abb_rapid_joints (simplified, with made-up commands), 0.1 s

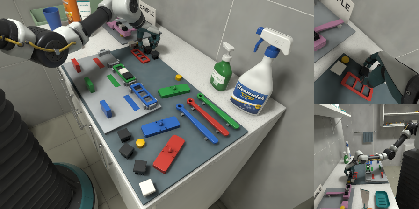R joints 41 4 58 -12 -65 25, 653 -309 39, 0 0 -100, 91 -42 0, 37, tips 15 21 124, 24 73 125, 6 73 125, -10 40 66, -21 39 59. Torso joints 449. Base. Camera -45 -690 485, 64 29 -71, 45 -89 4
MoveAbsJ [41.3,3.8,57.5,-12.3,-64.8,25.0], v10, fine, tool0;
g_MoveTo 37.1;
Set_thumb [14.9,20.6,124.3];
Set_index [23.9,72.8,125.3];
Set_middle [6.0,72.7,125.3];
Set_ring [-9.7,40.3,65.9];
Set_little [-21.0,38.7,59.3];
Set_torso [449.2];
Set_base [0.0,0.0,0.0];

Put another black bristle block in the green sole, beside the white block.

g_MoveTo 30.3;
Set_thumb [14.9,26.6,124.3];
Set_index [23.9,66.8,125.3];
Set_middle [6.0,66.7,125.3];
Set_ring [-9.8,40.5,65.2];
Set_little [-21.6,38.7,59.4];
Set_base [0.1,-0.1,0.0];
